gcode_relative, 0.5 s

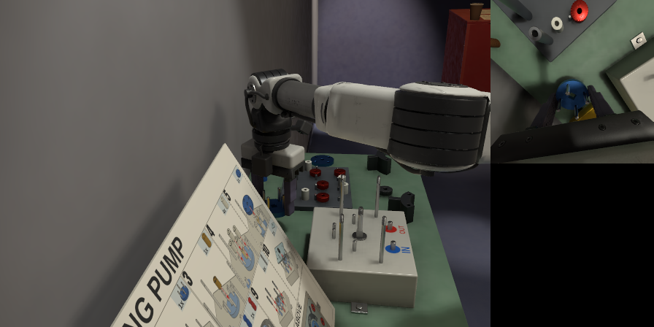R 763 -97 902, -1 0 -100, -90 43 1, 57. Base. Camera 645 715 1348, 19 -90 -40, -98 -18 -5

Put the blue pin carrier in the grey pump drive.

G91 G1 X-41.6 Y31.9 Z91.4 A0.4 B-0.5 C-9.7 S47.2
